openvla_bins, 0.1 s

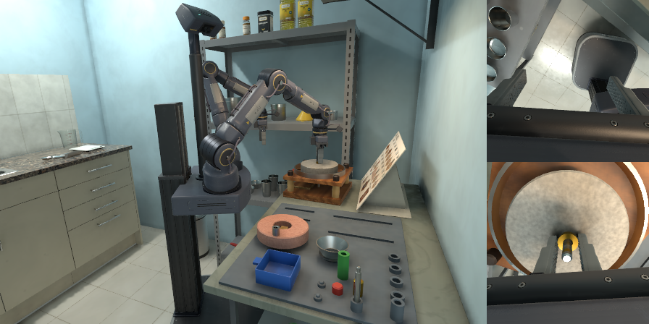R 357 -9 1337, 5 97 26, -1 26 -97, 27. L 107 -120 1599, 5 97 25, 6 25 -97, 110. Base. Camera 503, -5 -97 -25

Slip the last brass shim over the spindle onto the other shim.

128 126 127 128 128 128 92 129 129 122 128 133 130 255 128 128 128
